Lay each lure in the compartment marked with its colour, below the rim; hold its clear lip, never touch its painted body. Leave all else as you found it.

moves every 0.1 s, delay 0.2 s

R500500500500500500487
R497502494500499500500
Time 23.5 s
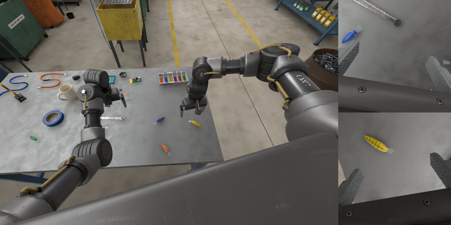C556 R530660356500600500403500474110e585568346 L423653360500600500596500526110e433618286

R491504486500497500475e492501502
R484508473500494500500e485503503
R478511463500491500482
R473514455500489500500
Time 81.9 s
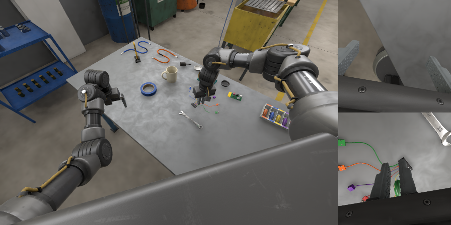C556 R549661375500600498403500474015e595567343 L424653360500600500596500526110e433618286

R558499490496474498500
R559500490496474498500
R559499490496474497500e528488486
R558500489497474496500
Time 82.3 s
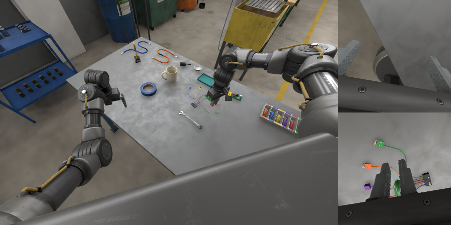C556 R570661372503600494417500443015e608563338 L423653360500600500596500526110e433618286

R558499490497473496500
R558500490498473496500
R559500490498473496500
R558500489498474496500
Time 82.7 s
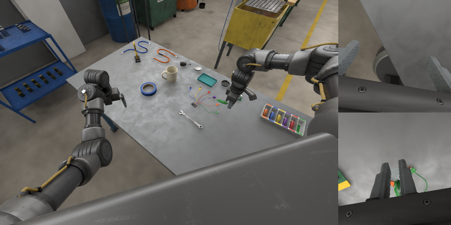C556 R591660368510599493439500421015e616560333 L424653360500600500596500526110e433618286

R558499490498474496500
R558499490499474496500e524491477
R558500490500473496500
R557500490500474496500
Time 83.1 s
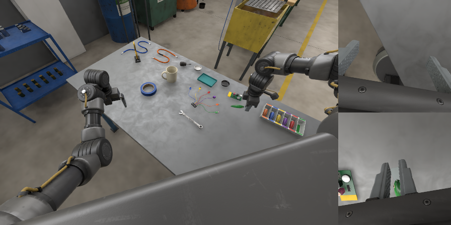C556 R614660364517598495472500404015e627557324 L424653360500600500596500526110e433618287

R558500489500474495500
R558499490501474495500
R556500490502474496500
R556500489502474496500
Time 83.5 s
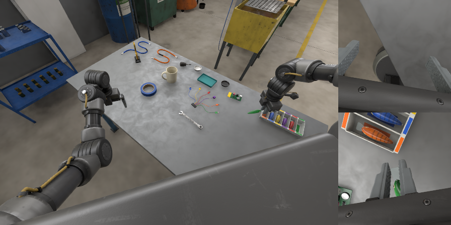C556 R641661360524597503513500401015e639555310 L424654360500600500596500526110e433618286

R557500489502474496500
R556499490502474496500
R556499491502474496500
R556500490503474497500
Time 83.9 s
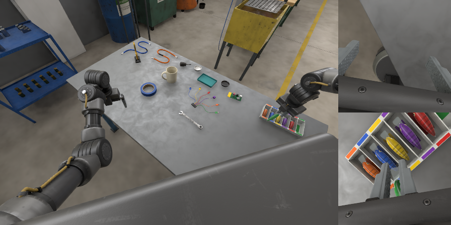C556 R663661356526596514547500412015e646554298 L424653360500600500596500526110e433618286

R554500491503475497500
R548500491503478497500
R537501494503483498500
R521501497502490499500
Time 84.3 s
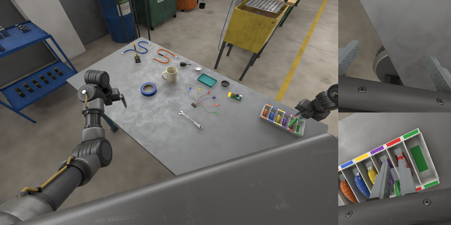C556 R686661352523594526574500433015e649555291 L424653360500600500596500526110e433618286

R508500499
hold
hold
R499500500500500500500
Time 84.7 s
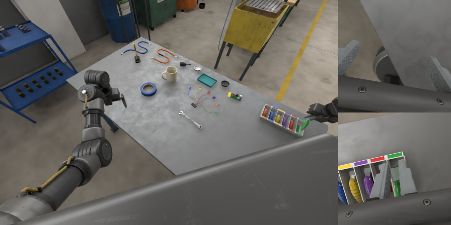C556 R693662351521593530582500443015e649556291 L423654360500600500596500526110e433618286

R500505500
R500514500
R500521500e494515510
R500521500
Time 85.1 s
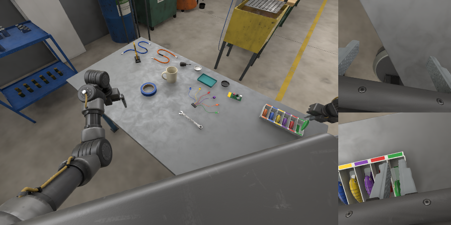C556 R693663351521593531582500443015e648557293 L424653360500600500596500526110e433618286

R500516499
R500510500
R499506499500500500510
R500503499500500500509
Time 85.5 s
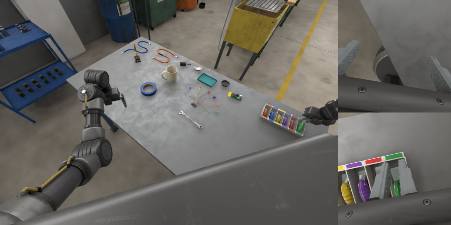C556 R693669351521593530582500443015e646561295 L423653360500600500596500526110e433618286

hold
R500500500
hold
hold
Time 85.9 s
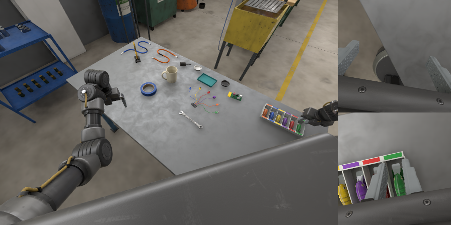C556 R693671351521593530582500443023e645563296 L424653360500600500596500526110e433618286

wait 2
R496492497498500501519
R491483494495500503537
R485471490491500506500
R481463486488500509539
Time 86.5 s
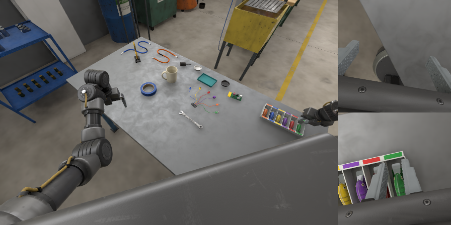C556 R692670350520594529582500443033e647560295 L423653360500600500596500526110e433618286

R478457484486500510500
R476455483485500511500
R477459485486500510500
R481467488488500509500
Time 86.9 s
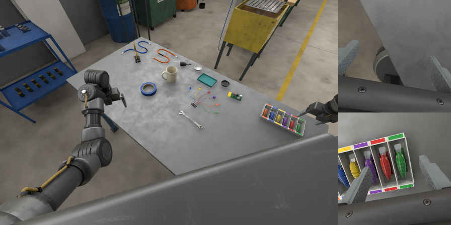C556 R686657346511598516582500443079e649554291 L424653360500600500596500526110e433618287

R489481493
R495492497
hold
R500500500499500500500
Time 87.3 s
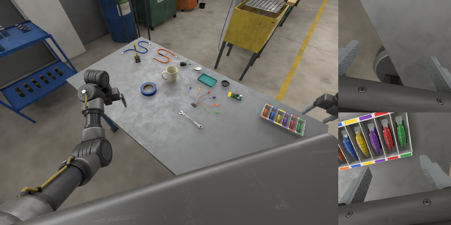C556 R679644341500600501582500443079e649551291 L424653360500600500596500526110e433618286

R500500500
hold
hold
hold
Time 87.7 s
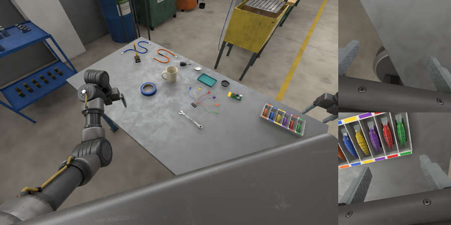C556 R679644341500600500582500443079e648551293 L423653360500600500596500526110e433618287

hold
hold
hold
hold
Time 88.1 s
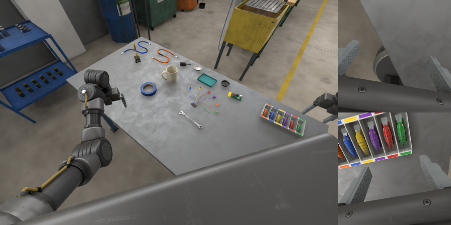C556 R679644341500600500582500443079e648551292 L424653360500600500596500526110e433618287

hold
hold
hold
hold
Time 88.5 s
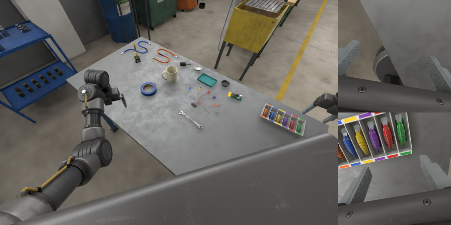C556 R679644341500600500582500443079e648551292 L424653360500600500596500526110e433618286

done
